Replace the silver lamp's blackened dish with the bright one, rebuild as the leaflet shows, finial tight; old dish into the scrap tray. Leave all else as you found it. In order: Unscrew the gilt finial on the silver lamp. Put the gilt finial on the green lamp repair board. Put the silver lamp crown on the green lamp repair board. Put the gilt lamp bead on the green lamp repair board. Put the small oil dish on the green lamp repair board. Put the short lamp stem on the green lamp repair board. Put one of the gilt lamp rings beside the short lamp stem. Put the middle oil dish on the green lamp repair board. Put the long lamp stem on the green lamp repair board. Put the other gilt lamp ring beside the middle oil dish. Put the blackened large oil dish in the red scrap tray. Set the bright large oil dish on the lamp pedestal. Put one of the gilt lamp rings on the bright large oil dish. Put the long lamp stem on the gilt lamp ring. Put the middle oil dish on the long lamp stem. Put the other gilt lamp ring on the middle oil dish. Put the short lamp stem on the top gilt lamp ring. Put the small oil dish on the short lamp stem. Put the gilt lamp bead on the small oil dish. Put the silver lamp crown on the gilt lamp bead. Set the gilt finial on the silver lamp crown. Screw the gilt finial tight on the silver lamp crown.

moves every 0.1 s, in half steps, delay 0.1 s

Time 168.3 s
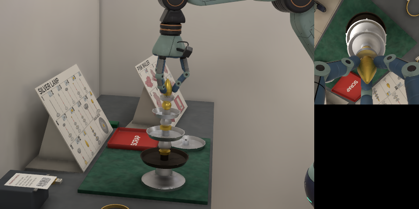C515 R510573563500600500401500490022t500481646i517510646m483510646e596506578

R500498500502388501500
R501500498502388501500
R501498498502390501500
R500498500502390501500i489490493m514494493
R501500498502390501500
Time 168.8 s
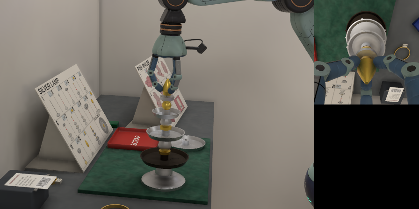C515 R510573563500600500458499409022t500481646i516510646m483509646e596506578

R501500498503390500500
R500498500501390498500
R502498501500392500500
R502498501500390503500
R503498500502390501500
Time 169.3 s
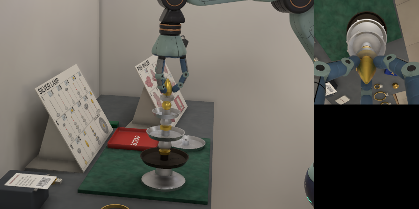C515 R510573563500600500558499418023t500481646i517510646m483509646e596507578

R500500500502390501500
R500500500500398500500
R502498501500436500500
R500500500500478500500
hold
